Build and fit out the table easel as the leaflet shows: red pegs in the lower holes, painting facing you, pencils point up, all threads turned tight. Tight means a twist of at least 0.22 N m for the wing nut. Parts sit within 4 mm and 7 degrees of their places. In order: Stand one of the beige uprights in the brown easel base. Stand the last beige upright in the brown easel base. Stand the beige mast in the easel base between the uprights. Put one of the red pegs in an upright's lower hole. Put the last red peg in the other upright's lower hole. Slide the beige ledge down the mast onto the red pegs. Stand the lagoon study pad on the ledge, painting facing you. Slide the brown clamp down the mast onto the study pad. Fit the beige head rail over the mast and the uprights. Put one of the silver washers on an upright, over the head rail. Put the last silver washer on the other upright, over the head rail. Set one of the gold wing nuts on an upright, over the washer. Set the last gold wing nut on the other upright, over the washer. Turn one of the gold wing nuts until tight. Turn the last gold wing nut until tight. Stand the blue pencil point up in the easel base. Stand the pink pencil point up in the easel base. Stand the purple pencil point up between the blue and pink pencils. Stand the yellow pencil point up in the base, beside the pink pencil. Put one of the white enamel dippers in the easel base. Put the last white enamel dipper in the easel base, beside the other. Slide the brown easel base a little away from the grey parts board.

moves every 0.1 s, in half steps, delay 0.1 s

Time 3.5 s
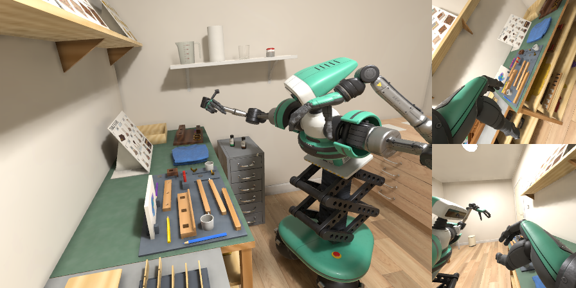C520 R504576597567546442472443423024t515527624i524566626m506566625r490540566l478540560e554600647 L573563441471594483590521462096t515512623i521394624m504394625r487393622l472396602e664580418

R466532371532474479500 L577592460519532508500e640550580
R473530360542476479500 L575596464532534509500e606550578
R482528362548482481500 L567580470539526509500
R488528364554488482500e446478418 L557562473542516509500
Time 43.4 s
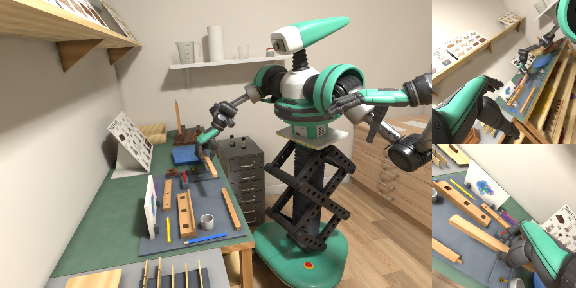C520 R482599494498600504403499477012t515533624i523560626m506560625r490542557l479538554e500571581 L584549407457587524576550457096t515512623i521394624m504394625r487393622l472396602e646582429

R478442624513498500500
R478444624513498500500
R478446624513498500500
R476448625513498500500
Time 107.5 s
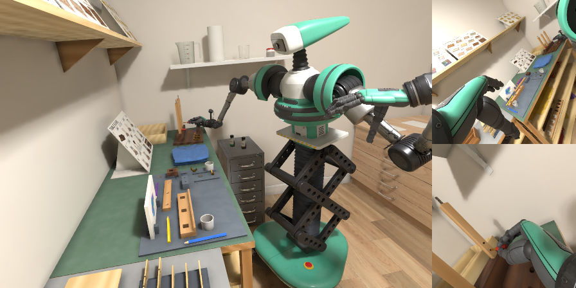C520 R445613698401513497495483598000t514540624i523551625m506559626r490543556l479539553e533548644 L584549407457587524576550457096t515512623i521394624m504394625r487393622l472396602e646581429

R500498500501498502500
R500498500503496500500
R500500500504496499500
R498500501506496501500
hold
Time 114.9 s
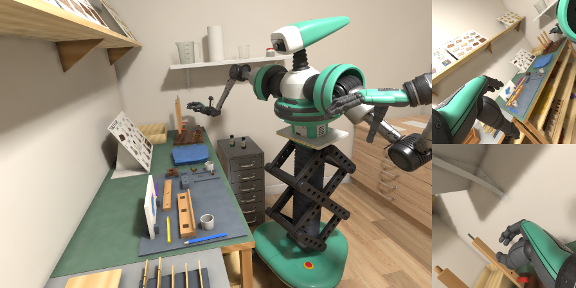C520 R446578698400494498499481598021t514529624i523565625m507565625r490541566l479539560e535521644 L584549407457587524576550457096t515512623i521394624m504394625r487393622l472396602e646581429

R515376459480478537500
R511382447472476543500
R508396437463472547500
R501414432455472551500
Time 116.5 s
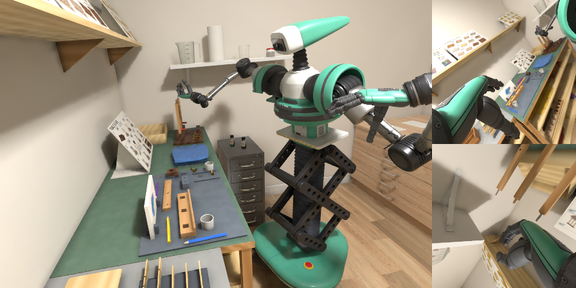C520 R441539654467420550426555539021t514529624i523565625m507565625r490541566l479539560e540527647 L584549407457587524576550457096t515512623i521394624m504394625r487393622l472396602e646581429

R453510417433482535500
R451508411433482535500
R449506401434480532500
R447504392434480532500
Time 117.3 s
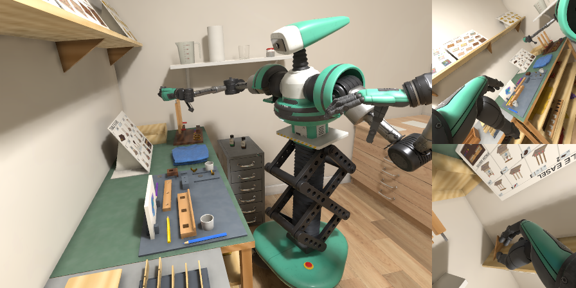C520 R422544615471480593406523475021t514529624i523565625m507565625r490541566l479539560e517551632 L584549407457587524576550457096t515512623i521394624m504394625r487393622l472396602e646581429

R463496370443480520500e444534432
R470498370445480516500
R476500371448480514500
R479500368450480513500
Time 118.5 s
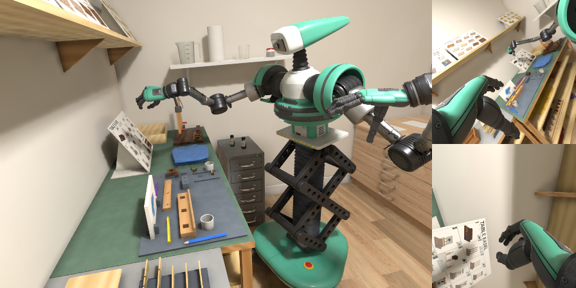C520 R414551535441559556419464453021t514529624i523565625m507565625r490541566l479539560e498565587 L584549407457587524576550457096t515512623i521394624m504394625r487393622l472396602e646581429

R523526403472490496500
R513514450
R503504488494498499500
hold
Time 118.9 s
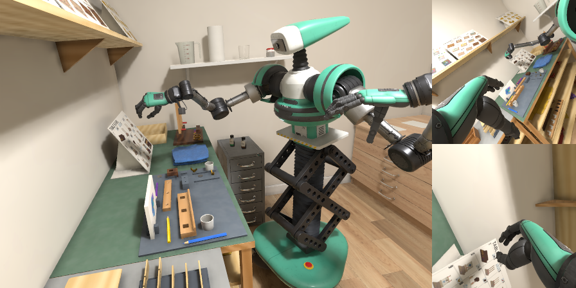C520 R418556518441568543421459455021t514529624i523565625m507565625r490541566l479539560e499568579 L584549407457587524576550457096t515512623i521394624m504394625r487393622l472396602e646581429

hold
hold
hold
R515520456489498496500
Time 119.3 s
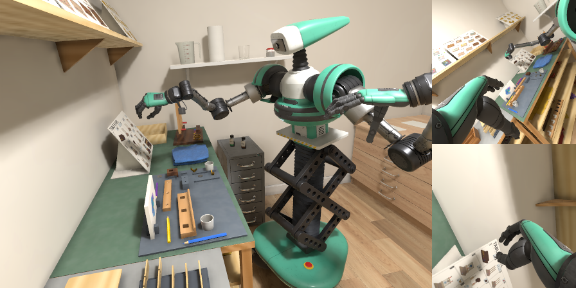C520 R418556518441568542421459455021t514529624i523565625m507565625r490541566l479539560e499568579 L584549407457587524576550457096t515512623i521394624m504394625r487393622l472396602e646581429

R530542410478496491500e509514448
R543556383472494489500e514520435
R546556388472494489500e517522440
R551562395473496488500e523526440
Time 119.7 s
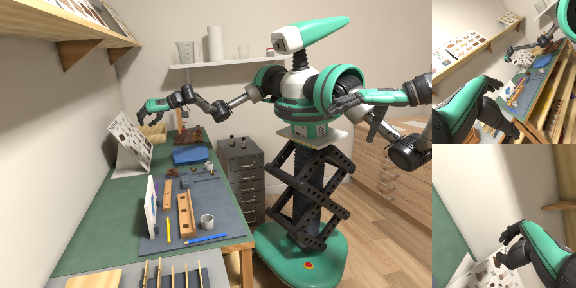C520 R424565501444577530419457459021t514529624i523565625m507565625r490541566l479539560e502571568 L584549407457587524576550457096t515512623i521394624m504394625r487393622l472396602e646582429

R553564401473498488500e527526442
R557570405475498486500
R561576412476500485500
R565580417478502484500
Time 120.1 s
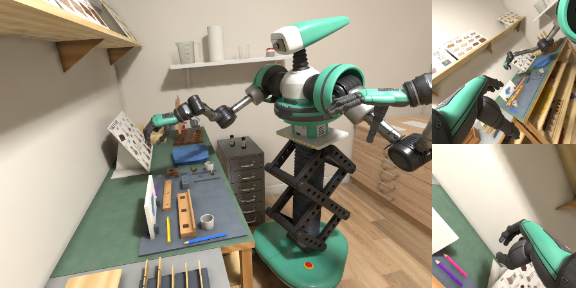C520 R434576483450585517417458464021t514529624i523565625m507565625r490541566l479539560e506575560 L584549407457587524576550457096t515512623i521394624m504394625r487393622l472396602e646581429

R566582421480502483500
R568586427481504484500
R568590434482506483500e537522465
R569588441484506485500e522510476
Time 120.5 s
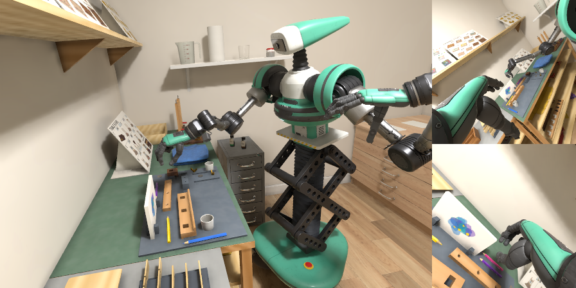C520 R450596465462592504411464473021t514529624i523565625m507565625r490541566l479539560e516583549 L584549407457587524576550457096t515512623i521394624m504394625r487393622l472396602e646581429

R563582451488506487500e508496484
R554572462489506488500e500492487
R546560471491506492500e497488490
R533544481494506492500e494488492
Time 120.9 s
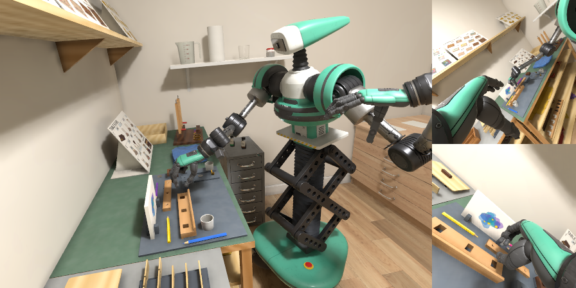C520 R462612455470595497407470480021t514529624i523565625m507565625r490541566l479539560e517581546 L584549407457587524576550457096t515512623i521394624m504394625r487393622l472396602e646581429

R523530488e495490494
R511514494498502497500e496494498
hold
hold
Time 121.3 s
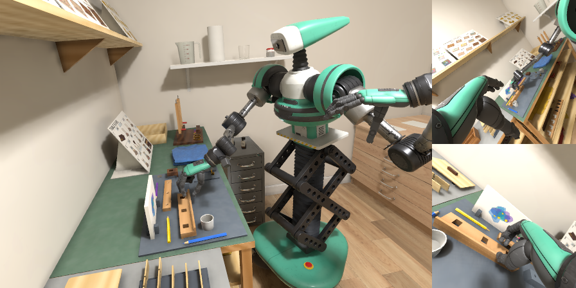C520 R466618453472596496406472483021t514529624i523565625m507565625r490541566l479539560e516580545 L584549407457587524576550457096t515512623i521394624m504394625r487393622l472396602e646581429

hold
R500500500
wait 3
R501506502t501502500i500499500m500499500
R502516499t501508498i500496499m499496498r500500498l500500498e496496501
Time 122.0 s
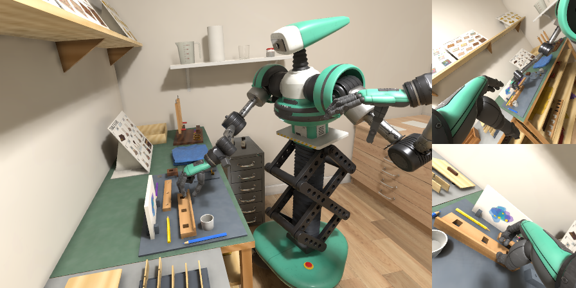C520 R466618453472596495406472483020t515530624i523565625m507565625r490541566l479539560e517580545 L584549407457587524576550457096t515512623i521394624m504394625r487393622l472396602e646582429

R502524499502498499500t501502500i500499500m500498500r500499500l500500499e493490500
R500528500t500498500m500500501e490486500
R500526500t500496501m500502501r500500501l500500501e494490499
R501524502m500501500e496494498
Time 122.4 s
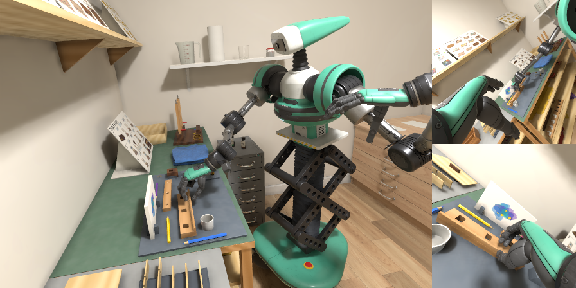C520 R466623453473596496406472482017t515532624i523563625m506563625r490540566l479539559e515579545 L584549407457587524576550457096t515512623i521394624m504394625r487393622l472396602e646581429

R502516499e496494498
R502512499e496494498
hold
R501502502
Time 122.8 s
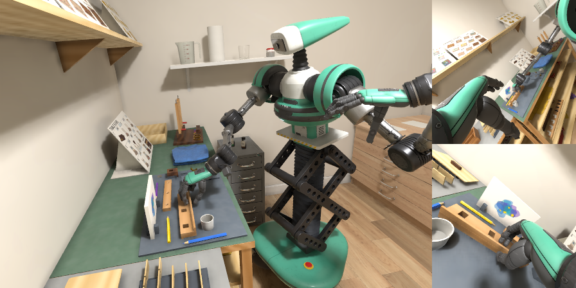C520 R467626453473596496406472482018t515530624i523564625m506564625r490540566l478539560e515577544 L584549407457587524576550457096t515512623i521394624m504394625r487393622l472396602e646582429

hold
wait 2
Rt500504500i500495500m500495500
hold
Rt500504500i500495500m500495500
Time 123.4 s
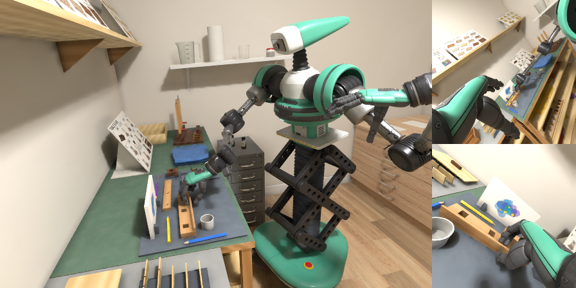C520 R467626453473596496406472482014t515532624i524561625m506561625r490540566l478539560e515577545 L584549407457587524576550457096t515512623i521394624m504394625r487393622l472396602e646582429

Rt500504500i500495500m500495500
Rt500504500i500495500m500495500
R500500500t500504500i500499500m500499500
Rt500501500i500498499m500498499
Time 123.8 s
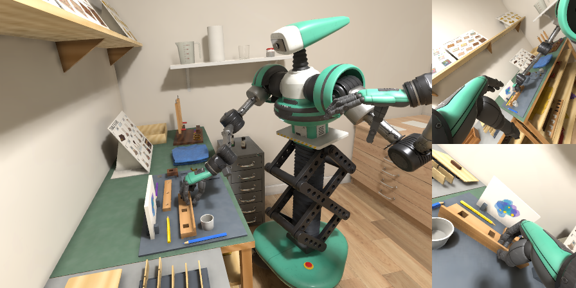C520 R467626453473596496406472482006t515536625i524557626m507557626r490540566l478539560e515577545 L584549407457587524576550457096t515512623i521394624m504394625r487393622l472396602e646581429

Rt501511496i499493497m499494497r500500498l501500499
Rt502522490i497487495m499488494r500500497l501500497
Rt503529486i496484493m499485492r500500497
Rr500500497l501500497
Rr500500497
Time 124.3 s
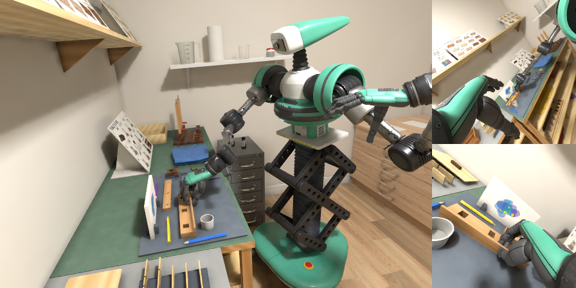C520 R467626453473596496406472482002t515538624i523556625m507556625r490540564l479539557e515577545 L584549407457587524576550457096t515512623i521394624m504394625r487393622l472396602e646582429

Rr500500497l500500498
Rr500500497l500500498
hold
Rr500500498l501499500
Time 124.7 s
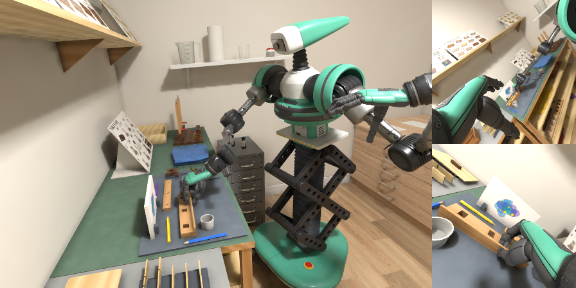C520 R467626453473596496406472482002t516538624i522556625m508556625r490540560l479540554e515577545 L584549407457587524576550457096t515512623i521394624m504394625r487393622l472396602e646582429

Rm498491496
hold
Rl501499500
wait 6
R500494500
R500486500
R500472500
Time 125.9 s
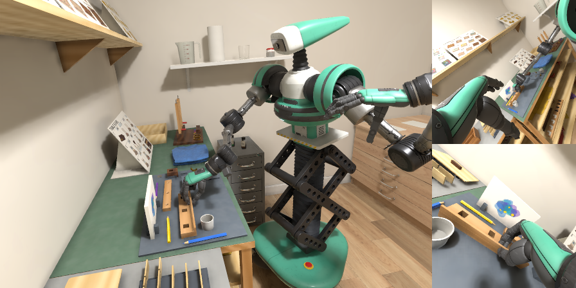C520 R467626453473596496406472482002t516539623i522556625m508556625r491540559l480538554e515577545 L584549407457587524576550457096t515512623i521394624m504394625r487393622l472396602e646582429

R500464500
R500458500
R498460501
R500466500
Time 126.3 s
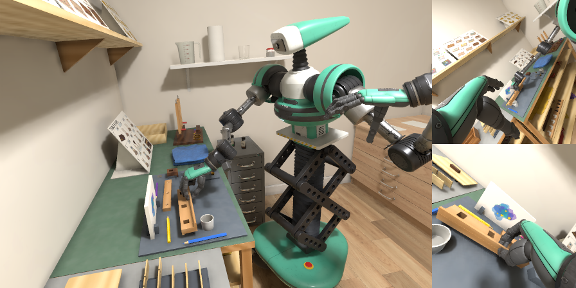C520 R467620453473596496406473482002t515539623i522556625m508556625r491540559l480538554e513576545 L584549407457587524576550457096t515512623i521394624m504394625r487393622l472396602e646582429

R501476502
R500486500
R500492500
hold
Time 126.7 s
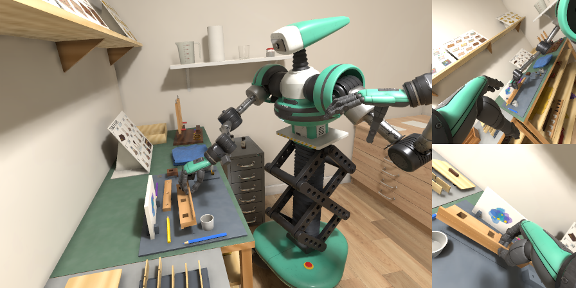C520 R467615453473596496406473482002t515539623i522556625m508556625r491540559l480538554e512574545 L584549407457587524576550457096t515512623i521394624m504394625r487393622l472396602e646582429

hold
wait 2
Li501500500r500508501l500502501
Li502500500m501500500r500538496l502520507
Li502500500m502500500r502563471l505551498
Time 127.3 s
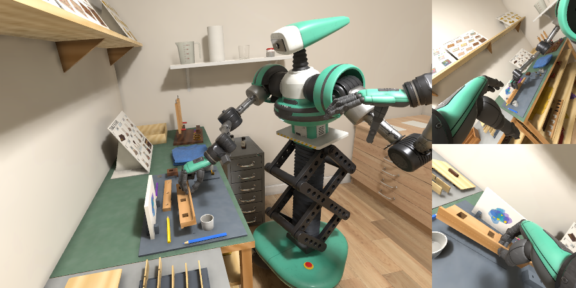C520 R467615453473596496406473482002t515539623i522556625m508556625r491540559l480538554e512574545 L584549407457587524576550457096t515512623i522394624m504394625r487399622l472398603e646582429

Lr502553450l507561471
Lr502525452l505540452
Lr501504474l502514463
Ll500499485
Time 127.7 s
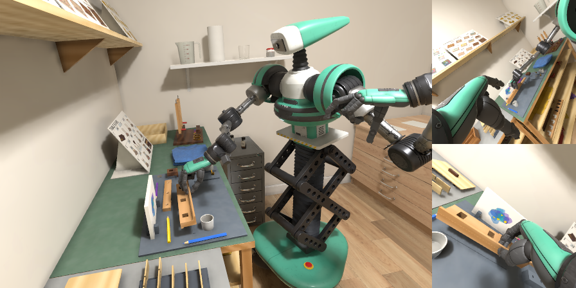C520 R467615453473596496406473482002t515539623i522556625m508556625r491540559l480538554e512574545 L584549407457587524576550457096t515512623i523394624m506394625r490460571l479462569e646582429

Lr500500498l501500498
R501490502 L492500503502498499500t500495501i501509501m500506500r500500498l500499497
R501476502498498501500 L480500507506494498500t500489501i501514501m500511500l500500497e518492504
R504454505498496501500 L461504511509488496500t500489501i500514500m500512500r500500499e526490508
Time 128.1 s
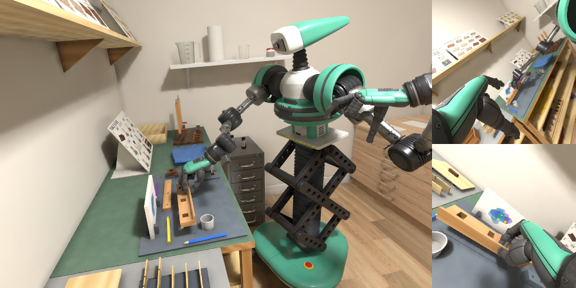C520 R467614453473596496406473482002t515539623i522556625m508556625r491540559l480538554e512574546 L583549407457587525576550459095t515509624i524401625m506397625r490460566l479461561e647581430

R507434510498492501500e477480520 L440514520511484494500t500487500i500511500m500512500e517498510
R509410518497490500500e471474532 L419528528514480495500t500488500i500505500m500512500e504510512
R514392529494488499500e465474541 L397540536518476494500t500489500i500506500m500510500e492522513
R519382538493486498500e466474548 L384546542520474493500t500494500m500505500e490520510
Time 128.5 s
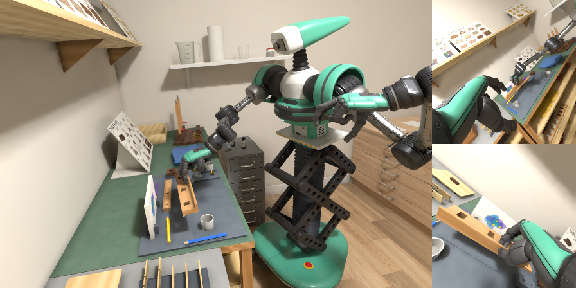C520 R468602455472596494407472478002t515539623i522556625m508556625r491540559l480538554e508571549 L572552410457586527581550470067t515495624i524413625m506411625r490460566l478461560e650581431

R522380546493484498500e467474552 L380548547520472493500t500496500
R523382555493482498500e472474556 L381548548518472494500t501483499i499509500m500508499r500499498l501499498
R525384561492480499500e474474559 L384548552518472494500t500497500i500503500m500503500r500499500l501500500
R526388568492480499500e478476564 L385546553518470494500t500504500i500499500m500499500r500500501
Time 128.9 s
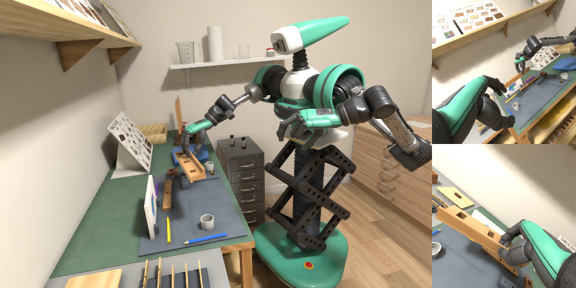C520 R472576465475596485410471468002t515539623i522556625m508556625r491540559l480538554e500565563 L545562420457585532588547494045t516481624i523421625m506420625r490460565l479461559e648581430

R525396576492478496500e480478567 L385546556519470496500l500500501
R522406586492478496500 L389544558518470497500
R518418594495476496500 L393542557515470496500e455462453
R512436600496474498500 L397538559515470496500e435480459
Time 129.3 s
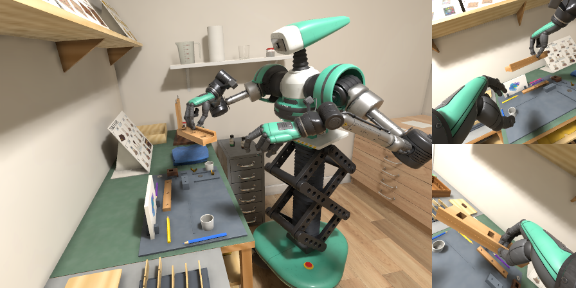C520 R477556480480595476415471456002t515539623i522556625m508556625r491540559l480538554e497561578 L522572431455582534589541517056t515489624i523418625m506417625r490460566l479461560e642573422

R506456608496472498500 L399536558515470496500e407524482
R499478616497472500500 L398534561516468495500e385570513
R490504620500474500500 L395534570516468495500e367594542
R482528620501474502500 L393532577515466494500
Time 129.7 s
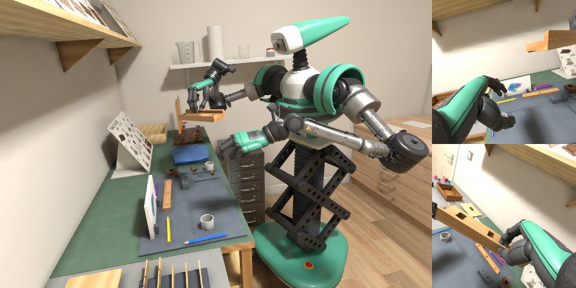C520 R478549498484594471423470444002t515539623i522556625m508556625r491540559l480538554e498562595 L505579441452581534586535537056t515489624i523418625m506417625r490460566l479461560e628578420

R474550616502476503500 L392530583515464494500
R471560609504480505500 L398524584514462492500
R472562593504484505500 L416520575514466492500
R476556578502488503500 L432512563511472494500
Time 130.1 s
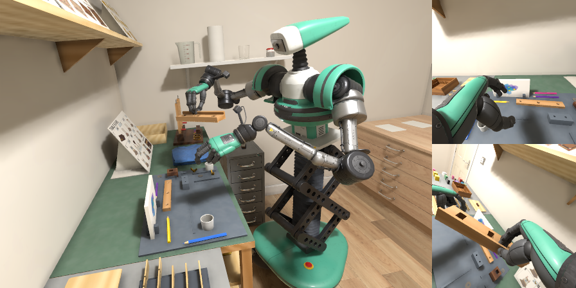C520 R473559524486595471435469430002t515539623i522556625m508557625r491540559l480538554e517560630 L481586458448580531575524562056t515489624i523418625m506417625r490460566l479461560e594595437

R479548566502492503500 L447510552508476494500
R482538553502494503500e553454548 L460506540506482495500
R485532546502494503500e537514520 L473504530505486496500
R485530546502496503500e531564502 L478504524505488496500
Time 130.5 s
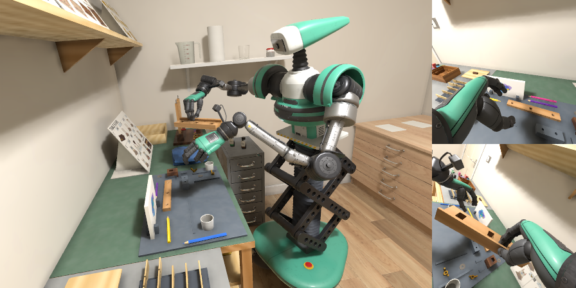C520 R468568536486595471441469426002t515539623i522556625m508557625r491540559l480538554e528553641 L471588467447580529566517573056t515489624i523418625m506417625r490460566l479461560e583596447

R485532546504496502500 L478506524505490496500e468492514
R481528559502496503500 L475500524505490496500e468486511
R480532580502496503500 L477504520505488496500e469484508
R481526592502496503500 L482502516504490499500e478486507
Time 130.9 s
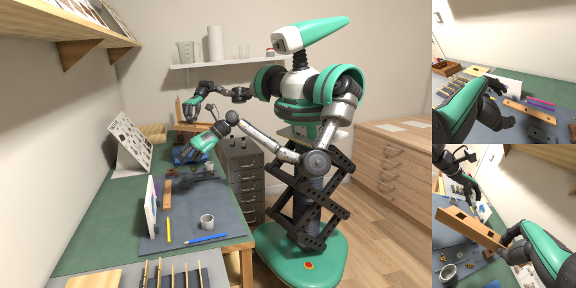C520 R465575547484595472444468424002t515539623i522556625m508557625r491540559l480538554e536568640 L466589472447580528561513579056t515489624i523418625m506417625r490460566l479461560e576594450

R486512585
R492498563503498500500
R497492542 L502500499
R498492524
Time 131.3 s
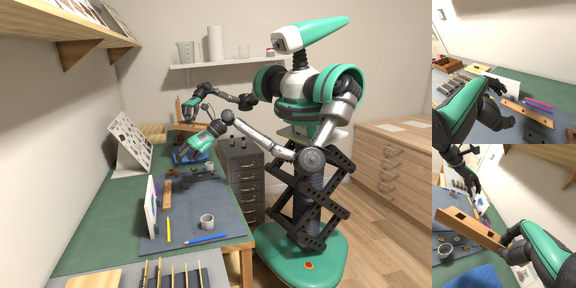C520 R462578561483595473445468422002t515539623i522556625m508557625r491540559l480538554e542574640 L464589473446580527558512581056t515489624i523418625m506417625r490460566l479461560e575593450

R498494511
R500498503500500500500
hold
R502498499
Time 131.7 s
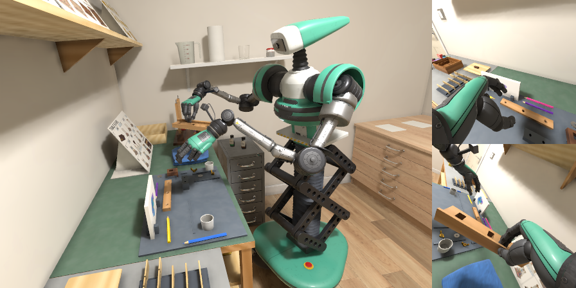C520 R461577565483595474446469422002t515539623i522556625m508557625r491540559l480538554e543575640 L464589473446580527558512581056t515489624i523418625m506417625r490460566l479461560e575593450

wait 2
B500499497
B502498488
B503495476
B505492464
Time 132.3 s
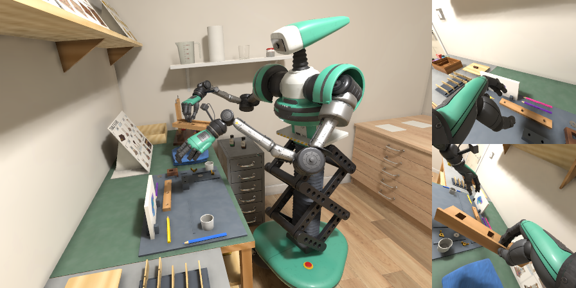C520 R462577568483595474444469423002t515539623i522556625m508557625r491540559l480538554e546575642 L462589476447580528560512579056t515489624i523418625m506417625r490460566l479461560e571593452

B506489454
B508488443
B508486434
B509484426
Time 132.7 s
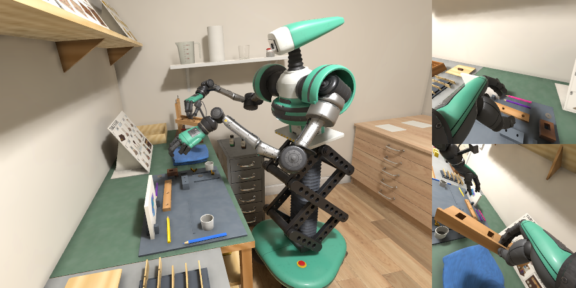C520 R463577586480595476436469430002t515539623i522556625m508557625r491540559l480538554e554575650 L453589495450580534568512572056t515489624i523418625m506417625r490460566l479461560e560593457

B510482421
B511482417
B511481415
B510481415
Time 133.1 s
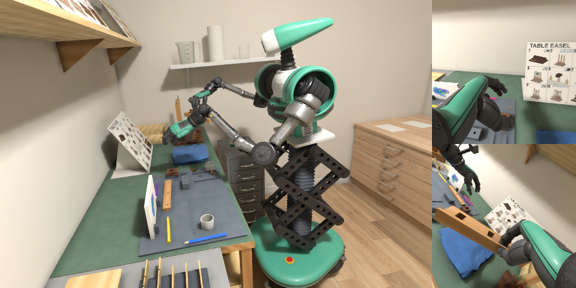C520 R470577619475595481422469446002t515539623i522556625m508557625r491540559l480538554e573575662 L441589533459580544582512556056t515489624i523418625m506417625r490460566l479461560e538593473

B510482417
B510483421
B510484427
B508485435
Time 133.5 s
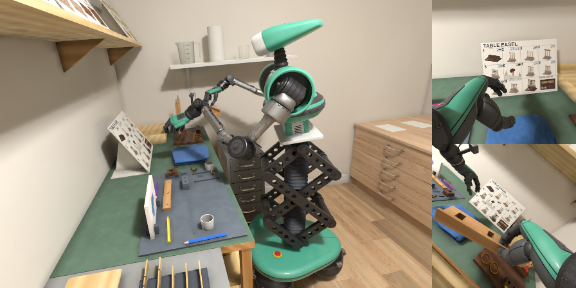C520 R489577656471595488411469467002t515539623i522556625m508557625r491540559l480538554e601575671 L439589580471580553594512533056t515489624i523418625m506417625r490460566l479461560e515593500

B507488444
B506490454
B505493466
B503495478
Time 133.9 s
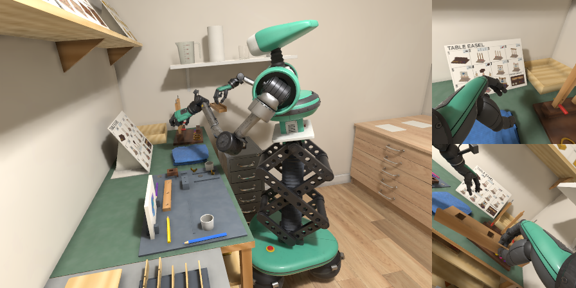C520 R504577675470595492407469481002t515539623i522556625m508557625r491540559l480538554e616575673 L443589607480580556598512519056t515489624i523418625m506417625r490460566l479461560e507593515

hold
hold
hold
hold
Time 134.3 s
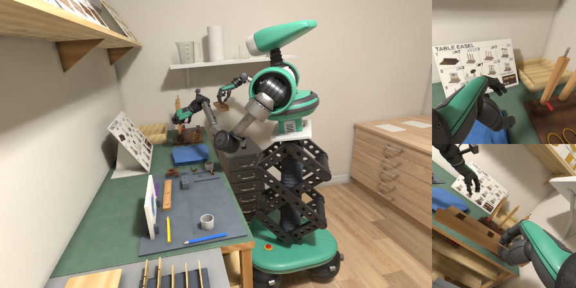C520 R506577678470595493406469483002t515539623i522556625m508557625r491540559l480538554e617575673 L443589612481580557598512516056t515489624i523418625m506417625r490460566l479461560e506593517

hold
hold
L498502511
L495506524e487486510
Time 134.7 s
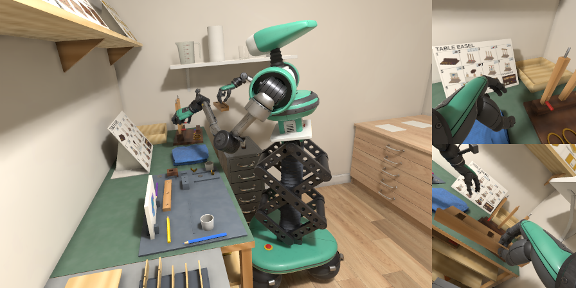C520 R506577678470595493406469483002t515539623i522556625m508557625r491540559l480538554e617575673 L443589611481580557598512516056t515489624i523418625m506417625r490460566l479461560e506593517

L491518539e474474512
L487532550e472468516
L482550566e485474536
L479558576502502499500
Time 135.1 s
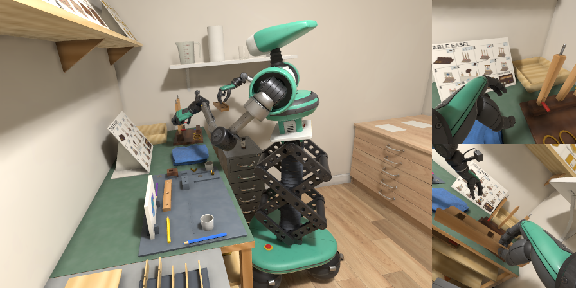C520 R506577678470595493406469483002t515539623i522556625m508557625r491540559l480538554e617574673 L441594620481580557598512516056t515489624i523418625m506417625r490460566l479461560e501588521

L477562577
L475558571500500500500
L479552558
L482544543e501478544
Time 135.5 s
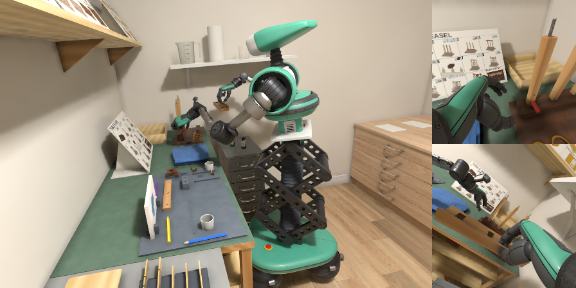C520 R506577678470595493406469483002t515539623i522556625m508557625r491540559l480538554e617574673 L437605633482580557598511515056t515489624i523418625m506417625r490460566l479461560e502585531

L487534530e495478526
L490524517e493482518
L497512510
hold
